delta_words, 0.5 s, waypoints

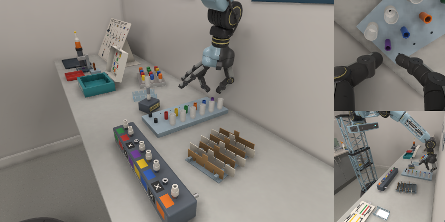R 179 341 770, -2 99 14, -98 -5 22, 21, tips 0 -23 176, 30 125 157, 0 21 178, -30 125 157. Base. Camera 434, -1 50 87, 100 2 0

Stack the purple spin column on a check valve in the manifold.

R right 1 down 40 near 1 tipaway 0 open 1t500500500i500501500m500501500r500501499 B500500500
